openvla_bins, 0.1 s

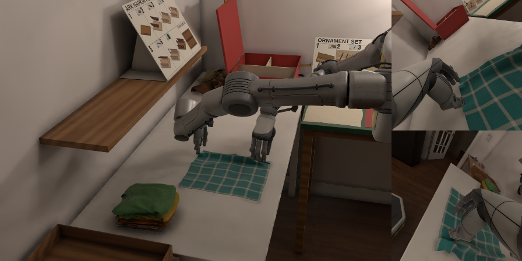R 254 91 1638, 3 91 42, -48 38 -79, 43, tips 14 21 134, 25 80 135, 6 81 135, -11 81 132. L 18 62 1716, 4 88 48, -25 47 -84, 43, tips 14 -21 134, 25 -80 135, 6 -81 135, -11 -81 131. Base. Camera 888, -4 -89 -45

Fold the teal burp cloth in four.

125 135 122 128 121 125 107 128 128 128 128 128 128 128 128 128 128 128 128 125 134 123 128 131 130 106 128 128 128 128 128 128 128 128 128 128 128 128 128 128 128
